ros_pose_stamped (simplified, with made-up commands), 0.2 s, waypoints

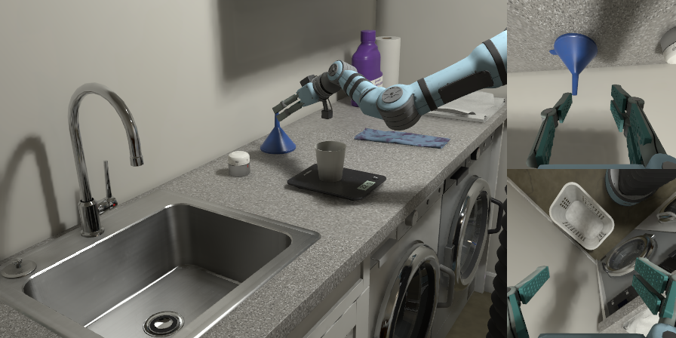R 520 -387 142, 0 0 -100, 0 100 0, 120. L 496 647 149, 66 52 -55, -62 79 0, 62. Camera -1048 954 580, 92 -12 -36, -14 -99 -5
right_pose: {position: {x: 0.5204, y: -0.3871, z: 0.1423}, orientation: {x: 0.000, y: 1.000, z: 0.000, w: 0.000}}
right_gripper: {position: 0.1200}
left_pose: {position: {x: 0.4962, y: 0.6469, z: 0.1487}, orientation: {x: -0.287, y: 0.831, z: 0.156, w: 0.450}}
left_gripper: {position: 0.0616}

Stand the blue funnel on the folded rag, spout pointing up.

right_pose: {position: {x: 0.5211, y: -0.3872, z: 0.1414}, orientation: {x: 0.000, y: 1.000, z: 0.000, w: 0.000}}
left_pose: {position: {x: 0.5329, y: 0.6363, z: 0.1344}, orientation: {x: -0.291, y: 0.802, z: 0.175, w: 0.492}}
left_gripper: {position: 0.0455}
